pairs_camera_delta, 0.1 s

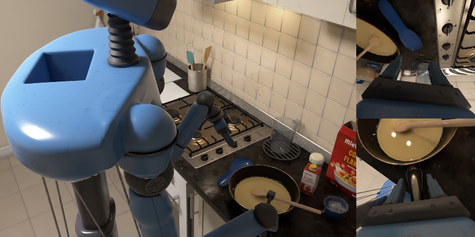R 299 386 1244, 16 41 90, 97 12 -22, 56. L 225 83 1508, 51 71 49, -4 -55 84, 70. Base. Camera 1066, -2 -84 -55

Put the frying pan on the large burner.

R: position x=+1 y=+4 z=+11 rotation rx=+0.1 ry=+0.1 rz=-0.1 | L: position x=+0 y=+0 z=+0 | base forward=+0 left=+0 turn_left=+0.0
